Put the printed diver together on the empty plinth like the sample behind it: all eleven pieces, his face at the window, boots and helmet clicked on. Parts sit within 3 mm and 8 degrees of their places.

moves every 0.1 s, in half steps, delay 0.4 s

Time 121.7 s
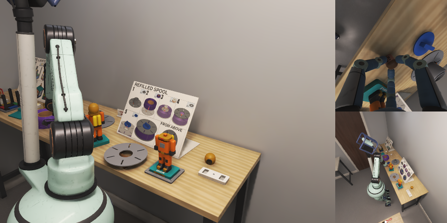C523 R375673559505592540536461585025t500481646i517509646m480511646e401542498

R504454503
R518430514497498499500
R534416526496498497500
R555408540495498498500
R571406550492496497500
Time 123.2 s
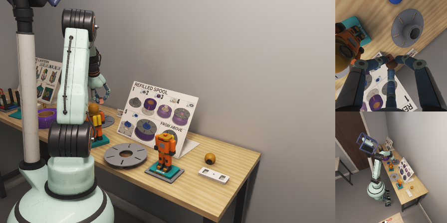C523 R418625576502595530528470591025t500481646i517509646m480511646e428526480

R584496398498494501500
R584498393499494503500
R583498396501494502500
R585498395501494502500
R585498395500494500500i492498497
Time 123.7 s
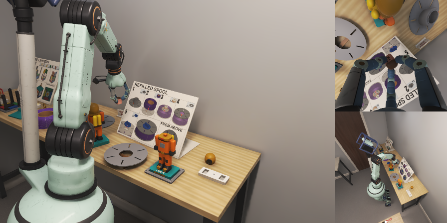C523 R444620552498596529523472593025t500481646i517509646m480511646e435518459

R588500396502494499500
R588502396503494501500
R589502400503494501500
R593504402504496498500
R594506404504496498500
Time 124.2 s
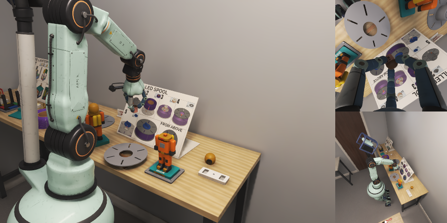C523 R467619525494594532518469593025t500481646i517510646m480511646e430515441

R586510415502496499500
R574514427
R548524453499498498500
R526532475
R511524490
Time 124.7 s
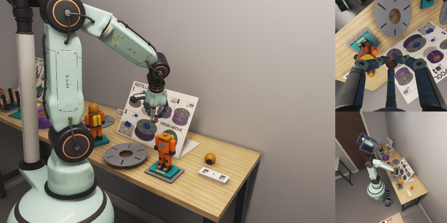C523 R490620500492592537514464592025t500481646i517510646m480511646e430516443

R504510498
R500504500
hold
R500500500
hold
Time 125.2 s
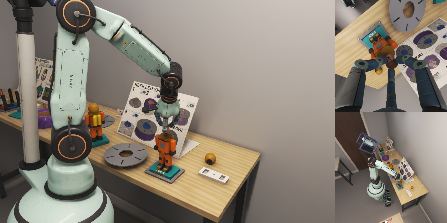C523 R498625493492593537513464592025t500481646i517510646m480511646e436516446

R500500500
R499504498
R499508498
R499510498497500499500
R497510499
R497510499
R500512500
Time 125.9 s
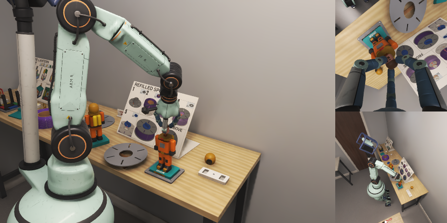C523 R497626493492593537513464593025t500481646i517510646m480511646e436516446

R500512500
R500510500
R500506500
hold
hold
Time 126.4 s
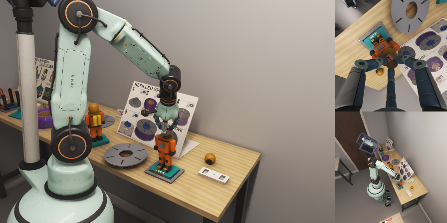C523 R497628492493593536513465593025t500481646i517510646m480511646e438517447

Rt500502499i496498498m504498498
Rt500499500i499500500m501500500
Rt500498500i502501500m498501500
Rt500496500i503502500m496502500
R500500500t500488500i510506500m491505500
Rt500477500i520512500m481511500
Rt500478500i519511500m484509500
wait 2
